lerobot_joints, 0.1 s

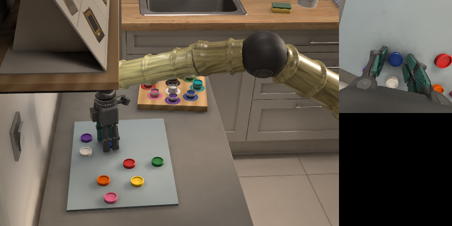R joints 126 -5 -41 77 39 -65 -48, 850 -491 889, 0 -1 -100, -9 100 -1, 50. Torso joints 469. Camera 1083 715 1833, -28 -78 -56, -95 32 3
{"j1.pos": 125.7, "j2.pos": -5.0, "j3.pos": -41.4, "j4.pos": 76.5, "j5.pos": 39.0, "j6.pos": -64.6, "j7.pos": -48.1, "grip.pos": 45, "t1.pos": 469.2}

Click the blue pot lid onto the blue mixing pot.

{"j1.pos": 125.7, "j2.pos": -5.0, "j3.pos": -41.4, "j4.pos": 76.5, "j5.pos": 38.9, "j6.pos": -64.7, "j7.pos": -48.1, "grip.pos": 32, "t1.pos": 469.2}
